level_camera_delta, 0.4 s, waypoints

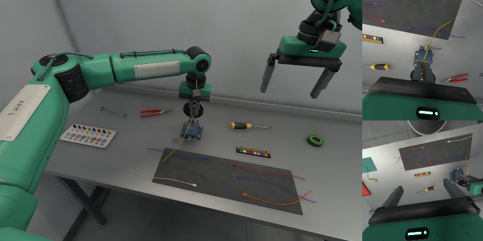R 274 234 378, 0 100 0, -97 0 23, 110. L 51 428 529, 1 100 0, -97 1 23, 8. Camera 1423, 0 67 74, 100 0 0

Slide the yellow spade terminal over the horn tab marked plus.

R500500500500500500500 L498504505500500500492
